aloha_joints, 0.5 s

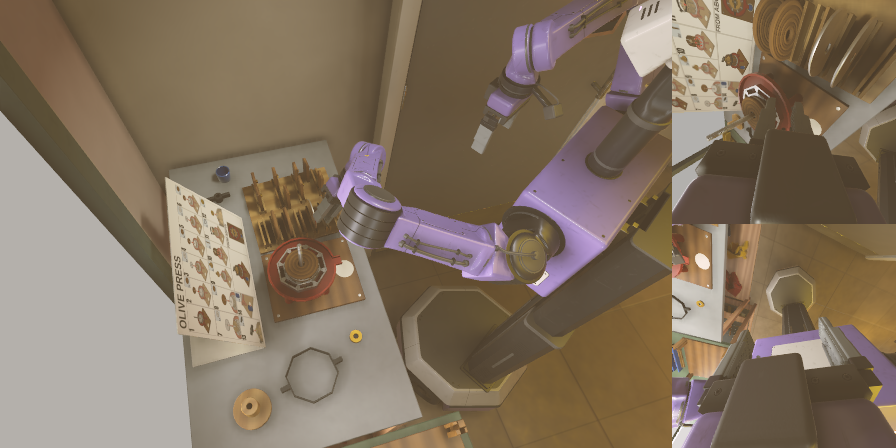R joints 156 14 78 107 4 -100 111, 259 40 432, 0 0 -100, 0 -100 0, 94. L joints 120 40 40 111 -74 -99 77, 497 322 143, 17 58 -80, -29 -74 -60, 24. Torso joints 800. Base. Camera 69 732 1085, 35 -38 -86, -71 -70 2
[2.097, 0.700, 0.691, 1.936, -1.284, -1.731, 1.342, 0.26, 2.723, 0.247, 1.365, 1.862, 0.071, -1.739, 1.945, 1.00, 0.800, 0.000, 0.000, 0.000]

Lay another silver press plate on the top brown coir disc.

[1.980, 0.803, 0.893, 1.717, -1.086, -1.518, 0.855, 0.26, 2.723, 0.246, 1.365, 1.861, 0.073, -1.740, 1.945, 1.00, 0.799, 0.000, 0.000, 0.000]
